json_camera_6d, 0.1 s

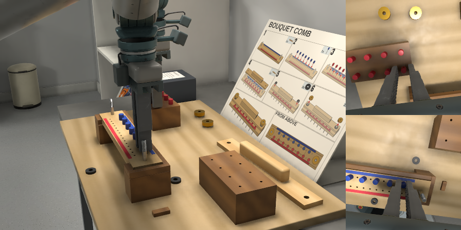R -56 53 834, 3 94 35, 35 32 -88, 11. L -45 -37 1098, 3 94 35, 35 32 -88, 24. Camera 441, -3 -94 -35
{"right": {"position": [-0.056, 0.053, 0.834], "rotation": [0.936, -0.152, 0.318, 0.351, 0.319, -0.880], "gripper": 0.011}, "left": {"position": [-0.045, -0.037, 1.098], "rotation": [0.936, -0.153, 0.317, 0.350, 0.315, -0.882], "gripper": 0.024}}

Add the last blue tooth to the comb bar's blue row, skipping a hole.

{"right": {"position": [-0.056, 0.055, 0.836], "rotation": [0.936, -0.151, 0.318, 0.351, 0.319, -0.880], "gripper": 0.026}, "left": {"position": [-0.045, -0.036, 1.098], "rotation": [0.936, -0.152, 0.317, 0.350, 0.316, -0.882], "gripper": 0.000}}
